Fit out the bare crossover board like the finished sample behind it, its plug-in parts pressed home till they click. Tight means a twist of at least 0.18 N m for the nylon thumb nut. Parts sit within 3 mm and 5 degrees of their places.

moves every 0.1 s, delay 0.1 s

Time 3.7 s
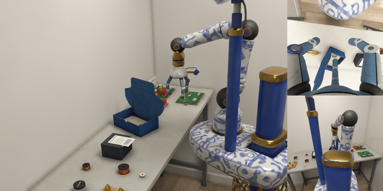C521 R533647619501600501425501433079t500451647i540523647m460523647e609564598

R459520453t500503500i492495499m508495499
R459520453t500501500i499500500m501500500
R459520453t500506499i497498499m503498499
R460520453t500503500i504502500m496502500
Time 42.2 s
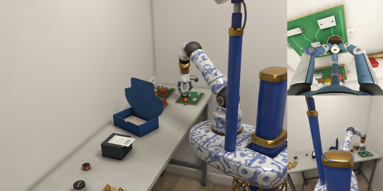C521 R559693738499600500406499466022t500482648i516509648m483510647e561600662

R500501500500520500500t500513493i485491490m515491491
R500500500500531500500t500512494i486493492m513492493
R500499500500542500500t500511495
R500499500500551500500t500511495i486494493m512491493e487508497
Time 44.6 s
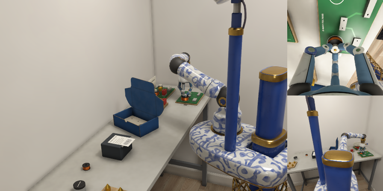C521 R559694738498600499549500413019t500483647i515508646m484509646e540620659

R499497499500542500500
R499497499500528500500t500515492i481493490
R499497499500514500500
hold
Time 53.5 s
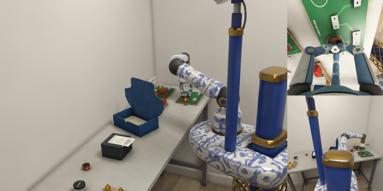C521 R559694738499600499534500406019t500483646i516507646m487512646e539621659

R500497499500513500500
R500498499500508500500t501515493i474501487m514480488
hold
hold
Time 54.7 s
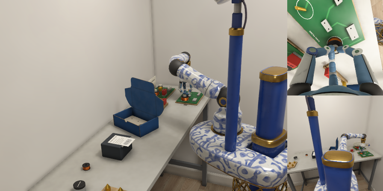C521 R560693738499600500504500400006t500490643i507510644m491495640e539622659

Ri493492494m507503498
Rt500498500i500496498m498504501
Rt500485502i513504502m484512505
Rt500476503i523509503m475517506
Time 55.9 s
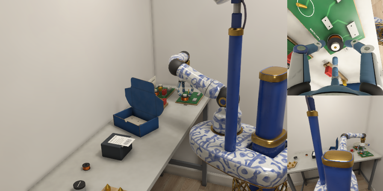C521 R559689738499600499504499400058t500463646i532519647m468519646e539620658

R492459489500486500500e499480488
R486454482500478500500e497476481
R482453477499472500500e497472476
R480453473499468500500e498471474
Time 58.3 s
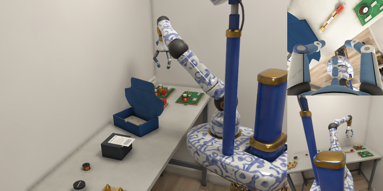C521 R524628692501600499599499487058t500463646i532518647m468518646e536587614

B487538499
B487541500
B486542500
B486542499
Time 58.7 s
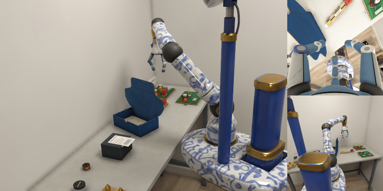C521 R514628676501600499599499487058t500463646i532518647m468518646e526587598

R500500500 B486541499
B487540500
B488536500
B489532500
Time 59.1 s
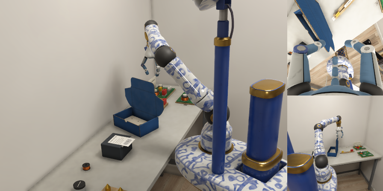C521 R505628659501600499599499487058t500463646i532518647m468518646e517587582

B491527500
B493521500
B495515500
B497508499
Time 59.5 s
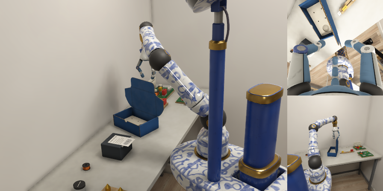C521 R500628650501600499599499487058t500463646i532518647m468518646e512587573

hold
hold
hold
hold
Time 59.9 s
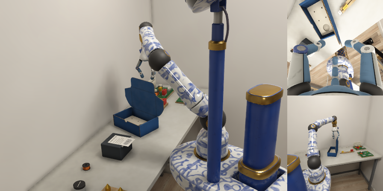C521 R501628650501600499599499487058t500463646i532518647m468518646e512587572

hold
hold
R494500492
R487500482
R478500471500499500500
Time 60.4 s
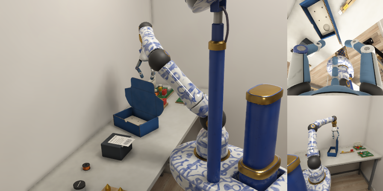C521 R499628648501600499599499487058t500463646i532518647m468518646e511586569

R471501463
R466501457500499500500
R464501454500498500500e495500465
R464501453500498501500e495503466
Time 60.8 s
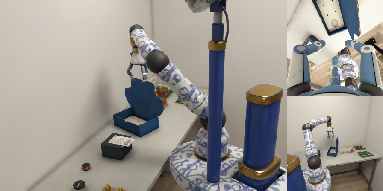C521 R484629632501600499599499489058t500463646i532518647m468518646e509585554

R463501452500498501500
R464503452500498500500
R464506453499498500500
R464510454499498500500
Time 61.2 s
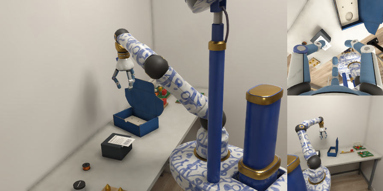C521 R467630611501600500600499492058t500463646i532518647m468518646e507587541

R464513455500498501500
R465518455500497501500e492513477
R466522456e491516479
R467527459499498501500e491517481
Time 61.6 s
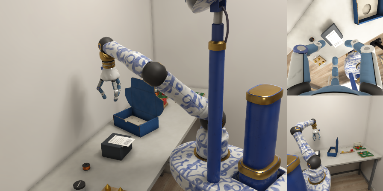C521 R448639589501600500600499495058t500463646i532518647m468518646e504593531

R469531461500497501500
R472536463
R473540465500498501500
R475543468500498501500
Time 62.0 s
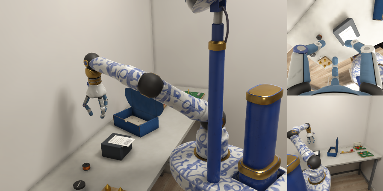C521 R436652575501600500600499498058t500463646i532518647m468518646e499601523

R476545470500498501500
R477547472500498501500e489527488
R479547473500498501500e489529488
R481546476500498501500
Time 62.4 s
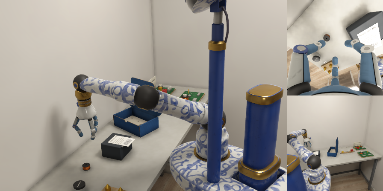C521 R424675561501600501600499502058t500463646i532518647m468518646e494613518

R485542481
R491533489499499501500
R496523495
R499511499
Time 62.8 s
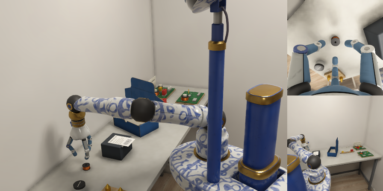C521 R419689555500600500600500503058t500463646i532518647m468518646e492620517

R500503500500500500500
hold
hold
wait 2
R504508499t500501500m501500500
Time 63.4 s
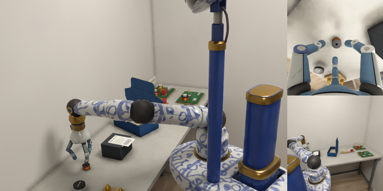C521 R419691555500600500600500503058t500463646i532518647m468518646e492621517

R507517499t500504499i495497499m505497499
R505522499t500502500i498499500m502499500
R502522500i498499500m502499500e499513494
R501517500t500504500i495497499m505497499e499510496
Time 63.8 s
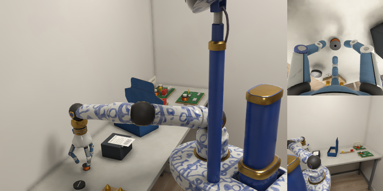C521 R421699555500600500600500503053t500465646i529517646m471517646e492624514

R501510500t500500501i499499500m501500500e499506498
R501504501t500504499i495497499m505497499e500502499
R500501500t500500501i502501501m498501501
hold
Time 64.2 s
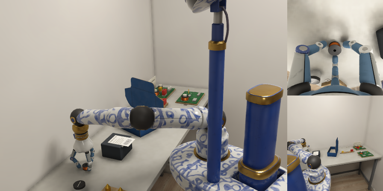C521 R421703555500600500600500503046t500468646i526515646m474515646e491626514

Rt500499501
Rt500503500i498499500m502499500
Rt500506499i495497500m504497500
Rt500506500
Rt500506500i496497500m504498500
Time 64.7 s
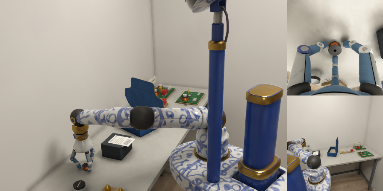C521 R421703555500600500600500503043t500471647i525515647m474515647e491626514

Rt500505500i495497500m504498500
Rt500506500i495497500m504498500
Rt500506500i495498500m504498500
Rt500501500i499499500m501500500
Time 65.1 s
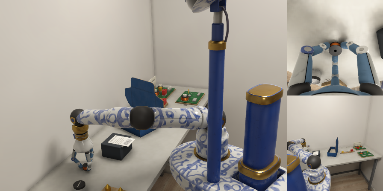C521 R421703555500600500600500503034t500476647i521512647m478513647e491626514

Rt500508496i490494495m510494496
Rt500515492i481488489m519489490
R500499500t500520490i475485485m525485486
R501489500m524486486
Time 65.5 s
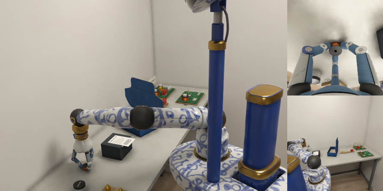C521 R421703555500600500600500503030t500478646i520512646m479512646e491626514

R502476500t500513494i483489491m517490491
R506460500
R510447500t500514494i482489490m518490491
R514440500t500516493i479488489m520489490e515471498
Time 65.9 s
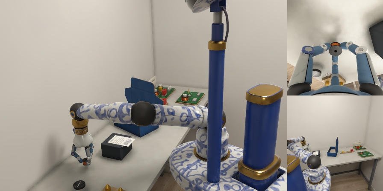C521 R423687554500600500600500503030t500478646i520512646m479512646e495616513

R516438500t500518492i477486487m522488488e516472498
R517438500t500519491i476486486m524487487e517471501
R518437500e517471504
R519437500e517473506
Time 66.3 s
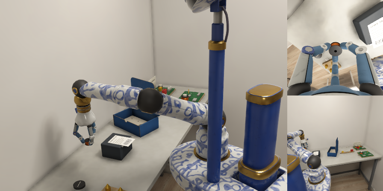C521 R431659554499600500600501503030t500478646i520512646m479512646e502603513

R519438500e516475508
R519442500e514477509
R517447500e511481511
R513459500
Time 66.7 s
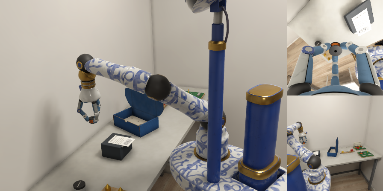C521 R438636554499600500600501503030t500478646i520512646m479512646e509593516

R509473501
R504486500
R501496500
hold
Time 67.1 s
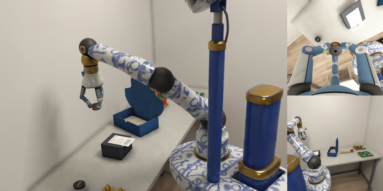C521 R441626554500600500600500503030t500478646i520512646m479512646e511590518

hold
hold
B502496500
B504489500
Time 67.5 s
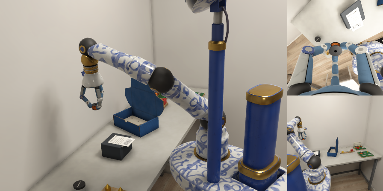C521 R442626554500600501600500503030t500478646i520512646m479512646e511590519

B508482500
B511475500
B514468501
B516461501
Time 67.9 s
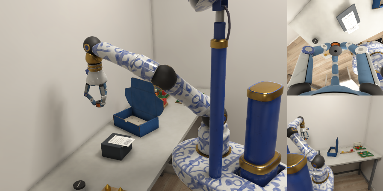C521 R447626566500600500600500504030t500478646i520512646m479512646e516590529

B518455500
B521450500
B523446501
B524443501
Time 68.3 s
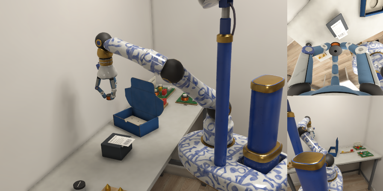C521 R458626589500600500600500504030t500478646i520512646m479512646e526590551

B525440500
B527437500
B528435501
B527435501
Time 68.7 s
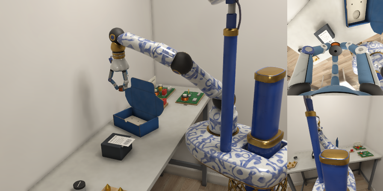C521 R471626616500600500600500504030t500478646i520512646m479512646e538590578

B526437501
B526438500
B526440500
B524443501
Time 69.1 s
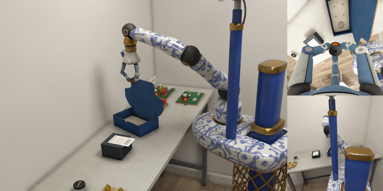C521 R483626643500600500600500504030t500478646i520512646m479512646e551590605

B522448501
B520452500
B518458500
B515464501
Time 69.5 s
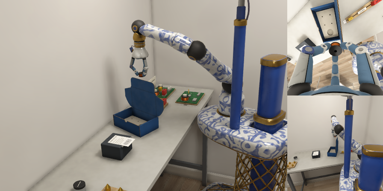C521 R492626663500600500600500504030t500478646i520512646m479512646e561590626

B512470501
B510477500
B507484500
B504492500
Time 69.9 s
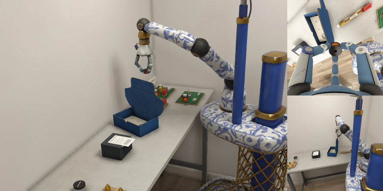C521 R496626671500600500600500504030t500478646i520512646m479512646e566590636

hold
hold
hold
Rt500518491m524488486
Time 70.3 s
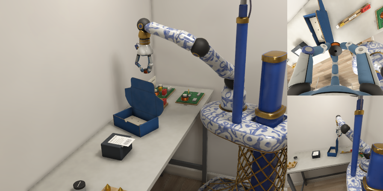C521 R496626671500600500600500504030t500478646i520512646m479512646e566590637

hold
hold
R506504509
R514510519
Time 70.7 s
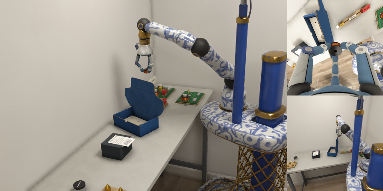C521 R497627673500600500600500504030t500479646i520512646m480512646e567590637

R522515531
R528520540
R532524546e509493500
R535525548e506494503
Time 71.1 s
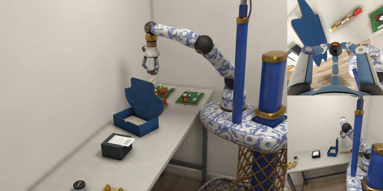C521 R510636689500600500600500504030t500479646i520512646m480512646e571586636

R535525549e503493508
R535526550e500494512
R534526550
R534526549
